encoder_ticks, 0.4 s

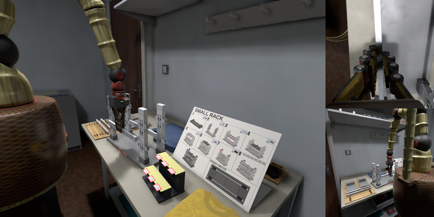R joints 7 12 49 103 0 16 -103, 452 -47 161, 0 0 -100, 99 11 0, 9. Torso joints 424. Base. Camera 162 -830 514, 56 78 -29, 81 -58 1
2122,2190,2602,3214,2050,2232,873,9,424,0,0,2048

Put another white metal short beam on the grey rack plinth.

2118,2214,2595,3187,2048,2244,918,0,424,0,0,2048
